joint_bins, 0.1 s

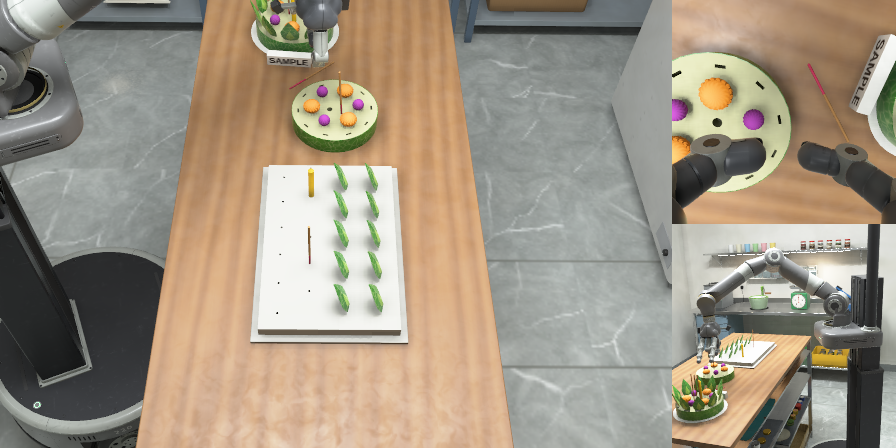R joints 23 50 36 81 -44 71 -80, 691 19 152, -4 9 -99, 24 97 8, 22, tips 0 -25 158, 30 125 157, 0 20 160, -30 124 157. Torso joints 868. Base. Camera 183 -1234 1293, 25 55 -80, 92 -40 1

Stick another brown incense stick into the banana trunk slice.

125 130 128 125 124 134 115 32 128 128 127 128 128 128 128 127 127 128 127 129 128 128 128 128
